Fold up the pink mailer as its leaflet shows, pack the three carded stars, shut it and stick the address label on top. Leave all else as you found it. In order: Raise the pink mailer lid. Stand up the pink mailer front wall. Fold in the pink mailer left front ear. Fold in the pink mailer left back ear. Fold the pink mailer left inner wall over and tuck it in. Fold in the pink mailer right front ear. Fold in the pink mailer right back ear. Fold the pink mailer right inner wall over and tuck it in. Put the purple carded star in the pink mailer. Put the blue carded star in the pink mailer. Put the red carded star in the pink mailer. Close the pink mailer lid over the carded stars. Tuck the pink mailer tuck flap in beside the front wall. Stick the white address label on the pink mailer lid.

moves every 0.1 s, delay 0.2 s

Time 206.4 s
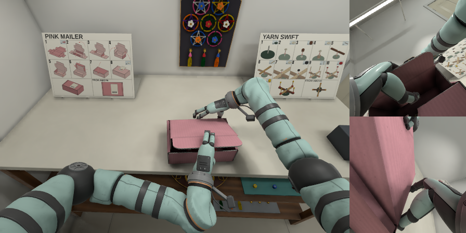C546 R534620365481596522402482490081t513491603i515580606m503590605e579590290 L529604325532546583505586450037t513486604i517437605m504436606e443595290 E500535

Rt501502500i511501500 L501504506496502499500i500499500
Rt501502500 L502499496493502499500m499502499
Ri512501499 L503493484490502499500i500498500
Rt500498501 L503487479488502500500i500498500m500501499
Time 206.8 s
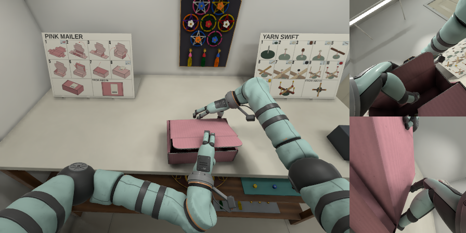C546 R534620364480596522402482490079t514494603i518580606m503590605e579590290 L529604323533549581505584447038t513486604i518436605m503436605e443596289 E500535

Rt499496501i506500500 L502481479488500500500i500498500e505505495
Ri502499501 L501479484487498501500i500499500m501498500
Rt499498499i499497501 L501478489486497502500m500497501
Ri497498500 L501478493485496502500m500497501
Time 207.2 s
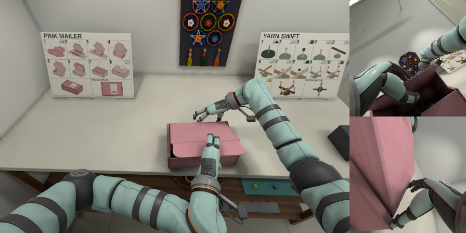C546 R533620363480596522402483488081t514491604i528581606m503590605e579590288 L530599315532561572505575434038t513486604i518434605m503437604e444598286 E500535

Ri496500500 L501480495486496502500
Rt500499500i495508499 L500487496492498502500
Ri495510498
Ri494508498
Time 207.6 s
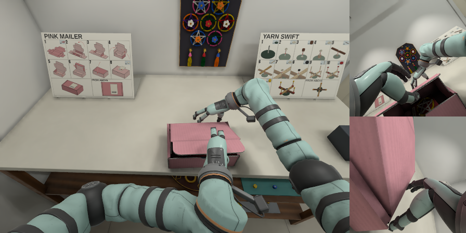C546 R533621363480596522402483488081t513490603i524581606m503590605e579590289 L530591313526577558506559419040t513487604i518434605m503434605e454603280 E500535

hold
hold
hold
R499499499 L500499500
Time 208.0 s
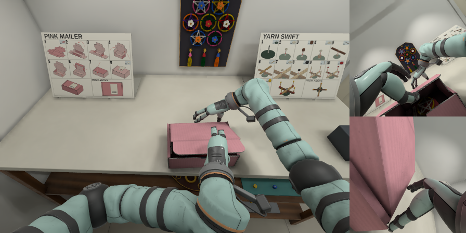C546 R533620363480596522402483488081t513489603i518587605m503590605e579590289 L530591312526577558506559419040t513487604i518434605m503434605e454603280 E500535

R499499500
hold
hold
L499499499
Lt500501500
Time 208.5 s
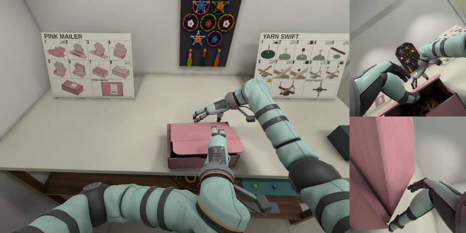C546 R533621364480596522402483488081t513489603i518587605m503590605e578590289 L530591313526577558506559419040t513487604i518434605m503434605e454603281 E500535

R502495499497502500500 L499499496e499499502
R508488501491507500500 L499498491e501501499
R512484502487510500500 L499497487e504504495
R512482501485511501500 L500497485e505505493
R512483500485511501500 L500498488
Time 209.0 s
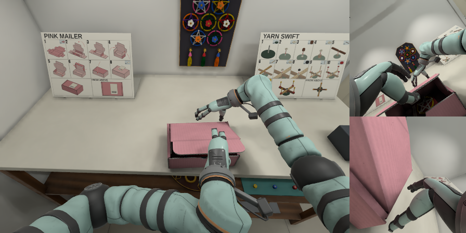C546 R537617364482598512402482499081t513489603i518587605m503590605e580586291 L530590310526577558506559420040t513487604i518434605m503434605e455604279 E500535

R512484499486510500500
R510488498486511500500
R507492497485511501500
R505495496485510501500
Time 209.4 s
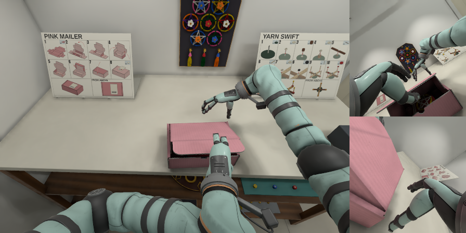C546 R542611364481598495403482517081t513489603i518587605m503590605e581581293 L530590307526577558506559419041t513487604i518434605m503434605e456606278 E500535

R504496495485511500500
R504497494486511500500
R504497494486511501500
R504498494486510501500
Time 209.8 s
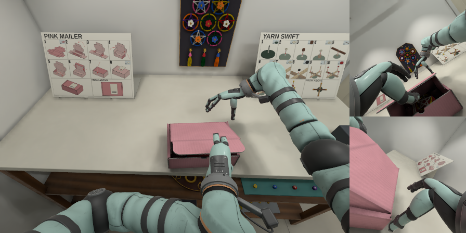C546 R544610361477594474409488539081t513489603i518587605m503590605e583578294 L530590307526577558506559419041t513487604i518434605m503434605e456605278 E500535

R503498494486510501500
R502499493485511500500
R502500493485511500500
R501501492486510501500
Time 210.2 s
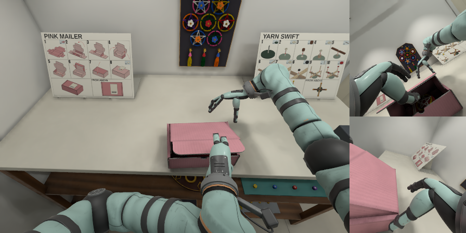C546 R546610359470586458416498555081t513489603i518587605m503590605e584577294 L530590307526577558506559419041t513487604i518434605m503434605e456605278 E500535

R500504490486510501500
R498507488485511500500
R496508488485511501500
R496506491489508501500
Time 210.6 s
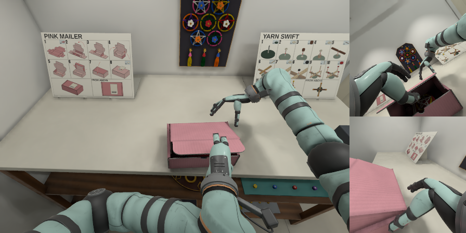C546 R546611355463576447425509565081t513489603i518587605m503590605e585579292 L530590307526577558506559419041t513487604i518434605m503434605e456605278 E500535

R497501495495504500500
hold
hold
hold
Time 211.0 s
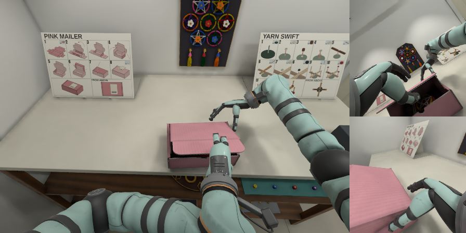C546 R545613353457568441432518571081t513489603i518587605m503590605e587582290 L530590307526577558506559419041t513487604i518434605m503434605e456605278 E500535

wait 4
R497503495 L498500497507501500500t500495500i500505500m500505500
R495507493 L498502495515502500500
R496507495 L498503495517503500500m500505500
R498506497 L497503496517503500500t500496500i500505500m500506500e485487515
L497503496517503500500t500496500i500505500e488487514
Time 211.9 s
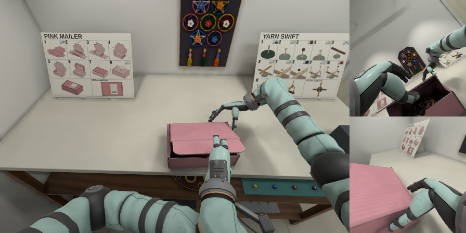C546 R544616351457568441432518571081t513489603i518587605m503590605e588584289 L530591306527568568505570429033t513484604i518438605m503438605e451603281 E500535

R500500498 L498503496517503500500e491489511
Rt498501500 L498503496517503500500t500499500i501500500m500501500e493490510
L498503496517503500500t500494499i500504499m500503499e495490509
R499499498t497502500 L498503496517503500500t500499500i500501500m500500499e497491507
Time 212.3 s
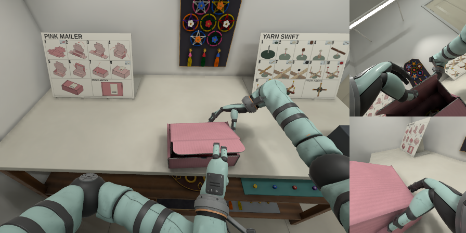C546 R544617351457568441432518571081t515488603i518587605m503590605e588585289 L530592305531548582502586449024t513480604i518443605m503443605e448598286 E500535

Rt496502500 L498503497517503500500t500496499i500503499m500501499e497492506
L498503498517503500500t501491498i500506499m500503499
L499503500517502500500t500499501i500501501m500501501
Rt496502500 L499504504514502500500t500500501i500499500m500500501
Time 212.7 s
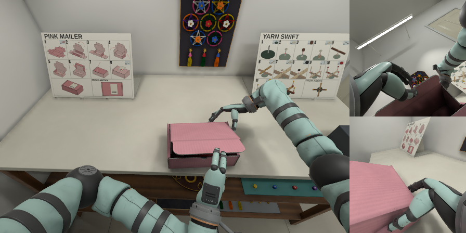C546 R544617351457568441432518571081t514489603i518588605m503590605e588585289 L529594304535524591500597474020t513477604i518445605m503444604e446595289 E500535

L499505509510502500500t500494499i500504499m500502500
Rt495502500 L499505516505501499500t499501500i500499500m500499500
L500505520m500499500
Rt495503500 L500503514m500499500
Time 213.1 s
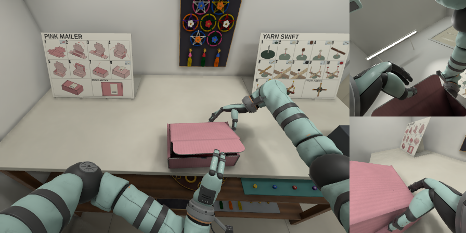C546 R544617351457568441432518571081t514489603i518588605m503590605e588585289 L529596307538506592500600493013t513472604i518448604m503446605e446593290 E500535

Lt500503501
Rt495504500
Rt495505500 L499498499t500498500i500502500m500502500
Rt495506501 Lt500495500i500504500m500504500
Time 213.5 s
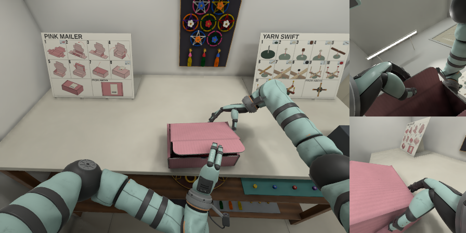C546 R544617351457568441432518571081t514490603i518588605m503590605e588584289 L530597312538506592501600493017t513475604i518446605m503445605e446593291 E500535

Rt495506501 Lm500504500
Rt495505501i500502499 Lt500495500i500504500m500505500
Lt500496500i500504500m500505500
Rt494505501i500501500 Lt500496500i500505500m500505500
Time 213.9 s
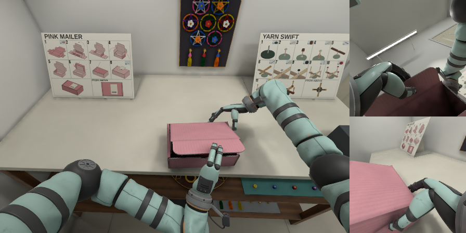C546 R544617351457568441432518571081t514490603i518588605m503590605e588585289 L529597312538506592501600493010t513472604i518449605m503449605e446593291 E500535

Ri500502499 Lt500496500i499500500m500505500
Lt500496500i500499500m500505500
Rt494505500 L499498500t500495500m500501500
L499491504t500496498i500504499m500502499
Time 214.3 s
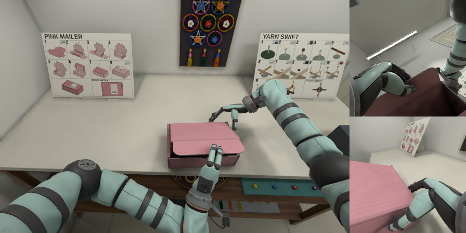C546 R544617351457568441432518571081t513490603i518588604m503590605e588584289 L529597312538506592501600493002t513468605i518452605m503454605e446593291 E500535

L499484509499500500500t502485494i499512496m501505497
L499482511t503477487i499518492m501510494
L499483512499500500500t503474486i499518491m501511494
L498484513501500500500
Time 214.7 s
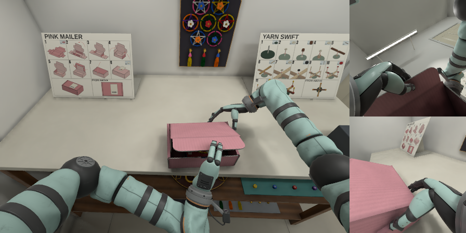C546 R544617351457568441432518571081t513491603i518589604m503590605e588584289 L529593315538507592500600492000t513465604i517453605m503455605e445589293 E500535

L498486512503500500500t503476487
L499491509i500518491
hold
hold
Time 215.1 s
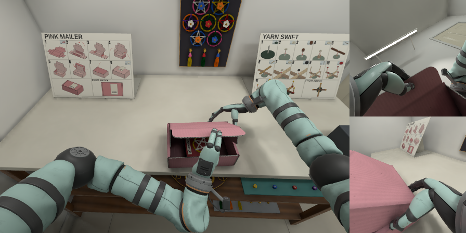C546 R544617351457568441432518571081t513491603i518590604m503590605e588584289 L529587320538506592500600494000t514463603i517453605m504455605e444585296 E500535

Ri500499501
hold
hold
Ri501498500
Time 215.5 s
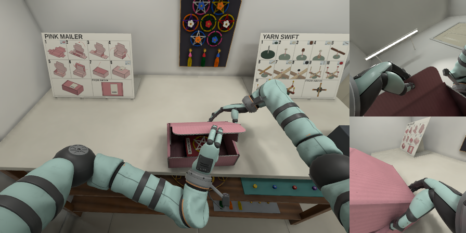C546 R544617351457568441432518571081t513491603i517590604m503590605e588584289 L529586321538505592500600494000t514463603i519453605m504455605e443585296 E500535

hold
hold
hold
Lt501477488
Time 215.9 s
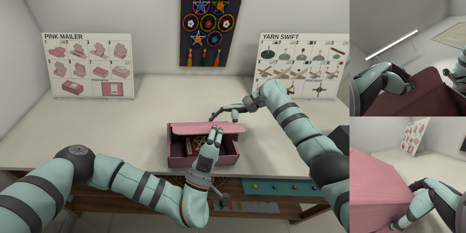C546 R544617351457568441432518571081t513491603i518589604m503590605e588584289 L529586321538505592500600494000t514463603i519453605m504455605e444585296 E500535

Ri500497501
Ri500495502
Ri500493502
Ri500492502
Ri500491502
Ri500490502
Ri500489503
Ri500488503
Ri500487503
Rt495504500
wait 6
Lt500478488
hold
hold
hold
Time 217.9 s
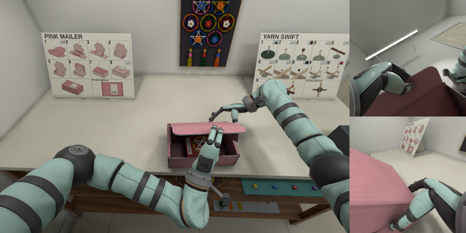C546 R544617351457568441432518571081t513491602i518586605m503590605e588584289 L529586321538505592500600494000t514463603i519453605m504455605e444585296 E500535

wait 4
Rt496504500
hold
hold
hold
L500503501507500501500
L499508502512500501500
L499512505511500500500t499478489i497520490
L500515508508500500500
L500517510t499480490m500512494
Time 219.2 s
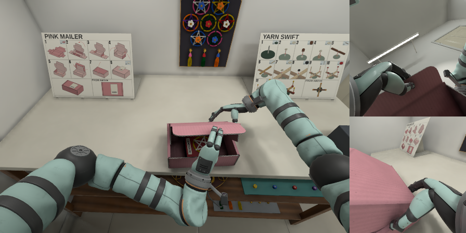C546 R544617352456568441432518571081t513492602i517586605m503590605e588584289 L529588321538495592500600505000t515463603i519453605m504455605e445587295 E500535

Ri502486503 L500517511
L500511509
Lt502476487i498515492
Ri502486503 L500502503499500501500
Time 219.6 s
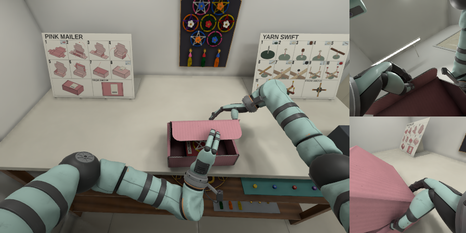C546 R544617352456568442432518571081t513492602i516587604m503590605e588584289 L529593323538490592500599511000t513465604i519456604m505453605e446589294 E500535

hold
hold
Ri502486503
hold
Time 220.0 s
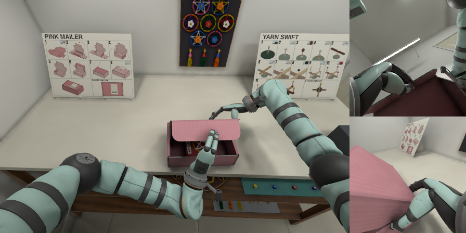C546 R544617352456568442433518572081t513492602i517588604m503590605e588584289 L529594324538489592500599512000t512465604i517456604m505453606e446589293 E500535

hold
Ri502486503
Lt503475488m500514493
Ri503486503
hold
Lt504475487m497515492
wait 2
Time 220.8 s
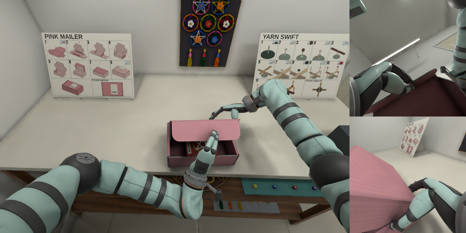C546 R544617352456568442433518572081t513492602i518588605m503590605e588584289 L529594324538489592500599512000t512465604i517456604m508453605e446589293 E500535

hold
Lt506475487i500514493m503515492
hold
Ri501486503
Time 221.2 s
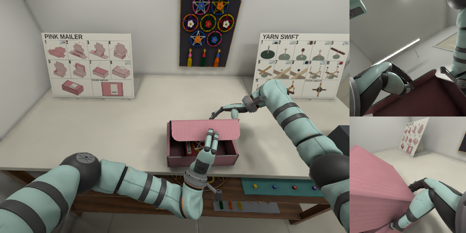C546 R544617352456568442433518572081t513492602i518588604m503590605e588584289 L529594324538489592499599512000t511465604i517456604m501452606e446589294 E500535

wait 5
Lm502516491
hold
hold
Lt504476488m499517491
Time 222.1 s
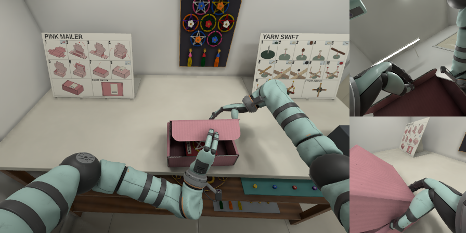C546 R544617352456568442433518572081t513492602i518587605m503590605e588584289 L529594324538489592500599512000t513465604i518455604m505452606e446589293 E500535

hold
hold
hold
hold
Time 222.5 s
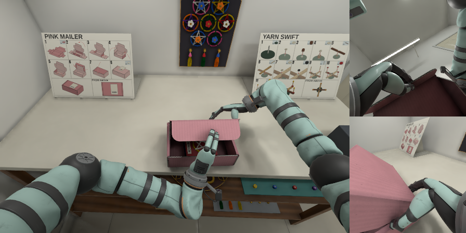C546 R544617352456568442433518572081t513492602i518587605m503590605e588584289 L529594324538489592500599512000t512465604i518456604m504452606e446589293 E500535

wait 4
Lt506476488i499514494
hold
hold
hold
L499502505500500500500t506478489i500513494m501514492
L499503507502500500500t505480491i500511495
L499503508503500500500t505482492i500510496
L499503508503500500500t504483492m497516491
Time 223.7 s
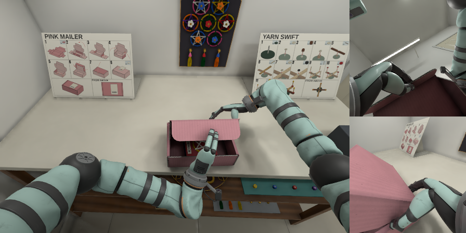C546 R544617352456568442433518572081t513492602i518587605m503590605e588584289 L529594324538488592500599513000t512465604i517455604m504452606e446589294 E500535

L499503506t504483493i500509497
Lt504484493m497515492
Li500508496m499514493
Li499507497m501513494
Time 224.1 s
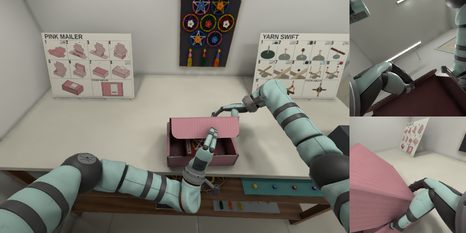C546 R544617352456568442433518572081t513493602i518588604m503590605e588584289 L529594326539483591500598519000t512466604i518455605m504451606e446589293 E500535

Ri502486503
hold
Lt504485494
hold
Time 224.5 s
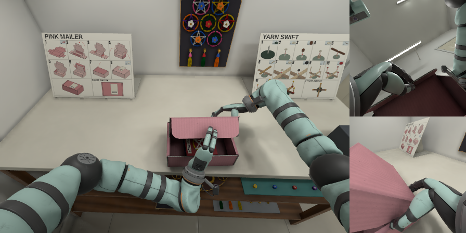C546 R544617352456568442433518572081t513492602i518588604m503590605e588584289 L529594327538483591500598519001t513466604i517455605m504450606e446589293 E500535

hold
Rt496502500
hold
hold
hold
hold
hold
Lm500514493
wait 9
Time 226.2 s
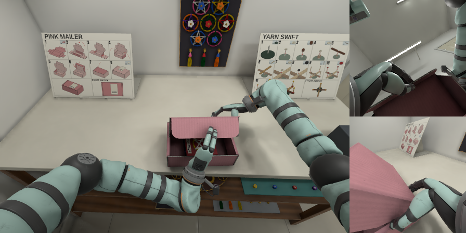C546 R544617352456568442433518572081t513492602i518587605m503590605e588584289 L529594327538483591500598519001t513466604i517455605m504450606e446589293 E500535

hold
Lt503486494i500507497
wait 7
Li499506498
hold
hold
hold
hold
L500504501494501500500t503488496i500506498m500513494
L500507501488501500500t501495498i500502499m500505498
L500509502484501500500t500501500i500500499m500501500
L501509504481500500500i500499500m500501500
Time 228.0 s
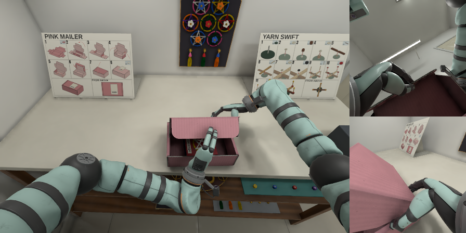C546 R544617352456568442433518572081t513492602i518587605m503590605e588584289 L529596326539489591500599512004t513467604i518454605m503447607e445590293 E500535

L502509504481500500500t501500500m500503499
L503510502481500500500t501499499i500499500m500506498e498500500
L503509501482500500500t501502499i500496500m501508497e498499501
L502507501483501500500t500510499i500489500m500502496e497500501
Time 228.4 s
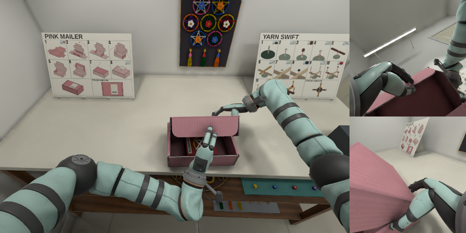C546 R544617352456568442433518572081t513492602i518586605m503590605e588584289 L529600327539513591500599486012t513470605i518452605m504439608e443590293 E500535

L501506501484501499500t500516501i500484501m500493497e496500500
L500505501485500499500t500515500i500486500m500489497e497499500
L500502500486500500500m499490499
L501501500488500500500t500505500m499493500
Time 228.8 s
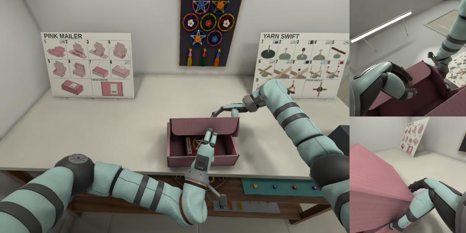C546 R544617351456568441432518571081t514492602i518586605m503590605e588584288 L530603327540533586501593463032t513482605i518438606m504437604e442590292 E500535

L501500501489500500500m499495501
L501500500490500500500
L501500500m500498502
L501500500498500500500m500499502
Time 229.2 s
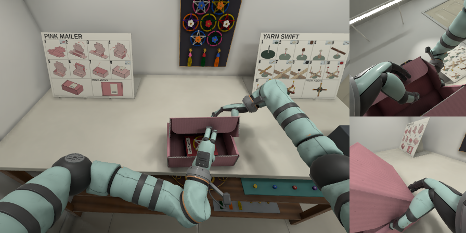C546 R544617351456568441432518571081t514492602i518586605m503590605e588584289 L531604327539547579501586448042t513487604i518435605m503431603e441590293 E500535

Lm500500502
Ri500488502 Lm500501502
hold
Lm500501502
hold
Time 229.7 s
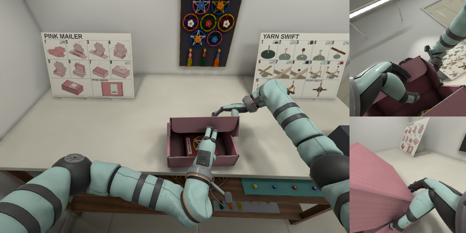C546 R544617351456568441432518571081t514492602i518586605m503590605e588584289 L531604327539548578501585447041t513487605i518435605m504432605e441590292 E500535

hold
Lm499500500
hold
hold
hold
Lm500499500
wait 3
Ri500489502
hold
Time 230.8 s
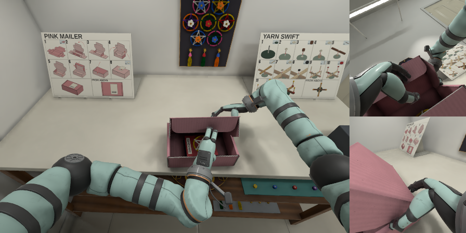C546 R544617351456568441432518571081t514491602i518585605m503590605e588584289 L531604327539549578500585447040t513487605i518435605m503434605e441590292 E500535

hold
hold
hold
hold
hold
Lm500498500
hold
hold
Rt495503500
hold
hold
hold
hold
hold
Lm500499501
hold
hold
hold
hold
hold
hold
hold
hold
hold
hold
hold
hold
hold
hold
Lm499499500
hold
hold
hold
Lm500499500
hold
hold
hold
Ri500489502 Lm500499501
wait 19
L501492491494497501500
L502484482487495502500e507508495
L501480482484497502500e507506496
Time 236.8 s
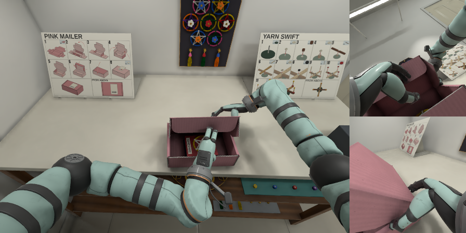C546 R544617351456568441432518571081t513491602i517585605m503590605e588584289 L531604327539548578500585447040t513487605i518435605m504434605e441590292 E500535

L500478485484499501500m499498500e506505496
L500477489484498501500e509505495
L500476493484498502500m500499500e515506494
L501475495484497503500m500501500e522507492
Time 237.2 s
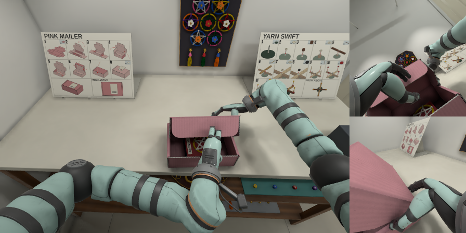C546 R544617351456568441432518571081t513491602i518585605m503590605e588584289 L531596319534568565501569427041t513487605i518435605m503433605e445594289 E500535

L501476496486496504500m501502500e528507491
L500485497492497504500e519503494
Le506500499
L499497500500500500500
